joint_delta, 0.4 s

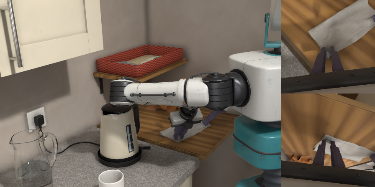R joints 27 15 -37 107 30 -78 3, 525 -13 22, 48 43 -77, -67 74 0, 16. L joints 83 51 -110 133 -145 73 92, 439 177 21, 54 -3 -84, -6 -100 0, 16. Torso joints 402. Base. Camera -734 742 672, 90 -30 -33, -33 -94 -4

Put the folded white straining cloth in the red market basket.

R503500501503502495502508 L504501503502507504500508 B500500500
